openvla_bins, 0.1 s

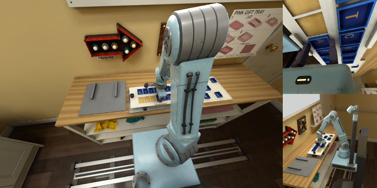R 123 1 680, 0 60 80, -13 -79 60, 55. Base. Camera 614, 0 -60 -80

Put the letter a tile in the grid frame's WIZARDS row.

128 128 128 128 128 128 228 128 128 128
